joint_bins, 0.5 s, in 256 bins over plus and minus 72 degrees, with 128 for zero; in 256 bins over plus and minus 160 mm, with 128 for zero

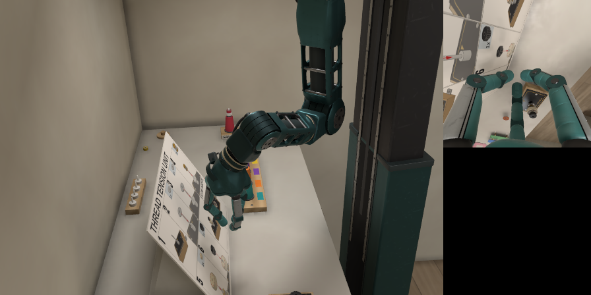R joints -40 -15 126 -33 -88 -128, 304 110 161, 0 0 -100, -95 30 0, 14, tips 0 -15 152, 13 8 152, -13 7 152. Torso joints 835. Base. Camera 424 961 822, -11 -87 -48, -99 16 -6

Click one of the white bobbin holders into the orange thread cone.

130 129 127 129 129 126 24 128 128 128 128 128 128 128 128 128 128 148 128 131
